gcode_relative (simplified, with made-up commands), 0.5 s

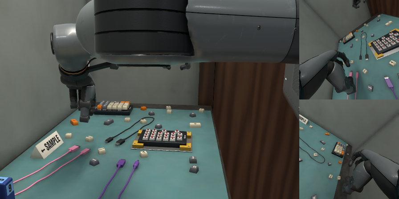R 456 -428 163, 0 0 -100, 100 -9 0, 19, tips 17 22 108, 26 70 109, 6 44 75, -13 40 67. L 591 17 107, 1 1 -100, -40 92 0, 18, tips 17 -22 107, 26 -69 109, 6 -44 75, -13 -40 67. Camera 243 672 348, 26 -93 -26, -96 -27 0

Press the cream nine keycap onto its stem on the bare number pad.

T1 G91 G1 X8.2 Y10.5 Z-67.1 A0.2 B0.1 C-2.7 S16.8
T1 M100 (thumb) 0.0 2.0 0.0
T1 M100 (index) 0.2 -2.1 0.0
T1 M100 (middle) 0.0 0.0 -0.2
T2 G91 G1 X-14.3 Y15.4 Z-36.3 A0.2 B0.4 C-21.3 S17.3
T2 M100 (thumb) 0.0 -0.3 -0.3
T2 M100 (index) -0.3 1.9 -0.5
T2 M100 (middle) 0.0 0.0 -0.3
T2 M100 (ring) -0.2 -0.7 -1.3
